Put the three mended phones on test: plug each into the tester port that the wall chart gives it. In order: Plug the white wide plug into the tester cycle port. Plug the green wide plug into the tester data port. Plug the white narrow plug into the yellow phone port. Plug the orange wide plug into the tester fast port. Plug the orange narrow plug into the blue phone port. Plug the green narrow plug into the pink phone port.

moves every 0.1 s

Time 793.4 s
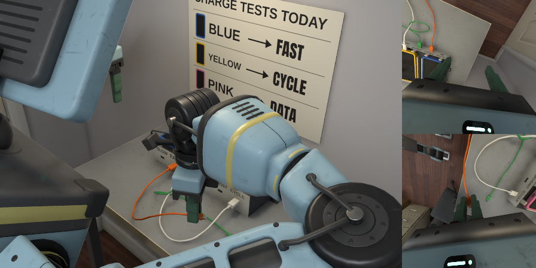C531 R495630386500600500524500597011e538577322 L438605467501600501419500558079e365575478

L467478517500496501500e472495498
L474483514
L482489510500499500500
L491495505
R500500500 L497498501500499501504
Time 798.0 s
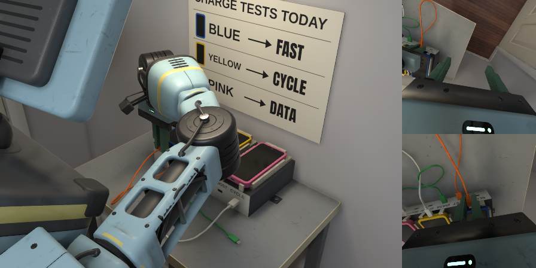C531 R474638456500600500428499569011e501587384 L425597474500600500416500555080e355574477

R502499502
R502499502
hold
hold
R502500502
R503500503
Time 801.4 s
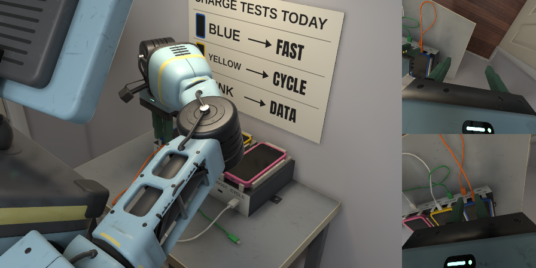C531 R476629453500600501434500575025e503581381 L425597474500600500416500555080e356575477

R512491478500516500500
R512494478500517500500
R512496478499517500500
R512498479499516501500
R512499479500516500504
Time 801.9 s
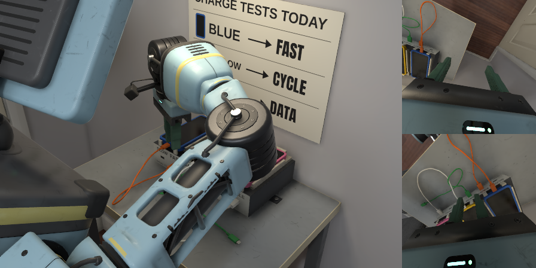C531 R483626442500600500460500592025e514578371 L425597474500600500416500555080e356575477

R513499479500517500500
R514500479500517500500
R515501478499516500497
R515501478499516500500
R516502477500516501500
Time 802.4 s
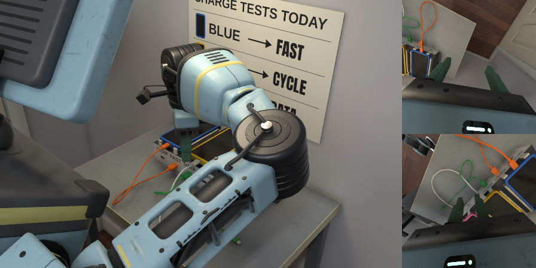C531 R491626430501600500491500600026e523577360 L425597474500600500416500555080e356575477

R516503477500516500500
R517504476500516500500e513497475
R517505477500516500500
R517506477500517500500
R517508477499517500505
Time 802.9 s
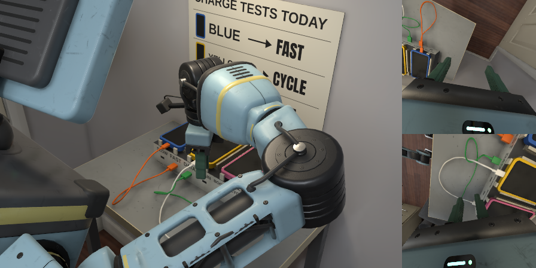C531 R500629417500600501522499597026e531576346 L425597474500600500416500555080e356575477

R517508478499516500500
R516508480500516500500
R515508481500516500497
R514509482500516500500
R512513483500516500500e505502481
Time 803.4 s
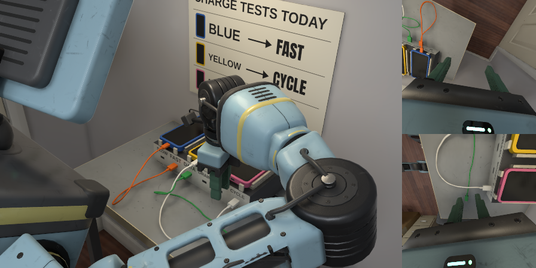C531 R509633406501600500551499586028e536579334 L425597474500600500416500555080e356575477

R511518484500516500500
R510527486499516500500
R509535488500515500500
R507532491500512500500
R505523494500508500500
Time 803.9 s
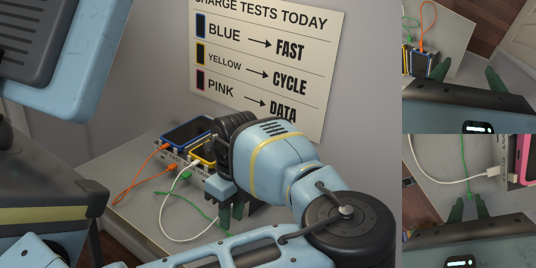C531 R514648399500600500573500568028e539585327 L425597474500600500416500555080e356575477

R502511498500504500500
hold
R500500500
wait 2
R501503500
R501507500500500501497
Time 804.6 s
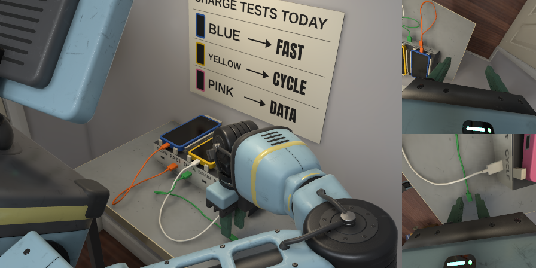C531 R515651399500600500575500566028e539587326 L425597474500600500416500555080e356575477

R501510500500500501507
R501511500500500500505
R500510500
R499507500
R499504500
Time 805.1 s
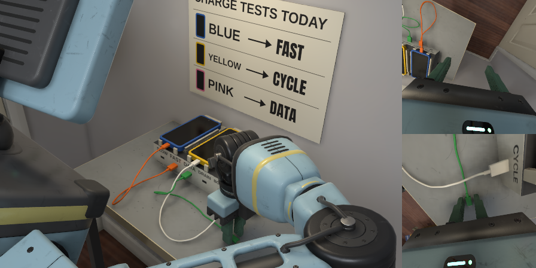C531 R515656399500600500575500566023e540589326 L425597474500600500416500555080e356575477

hold
hold
R500500500500500500477
hold
hold
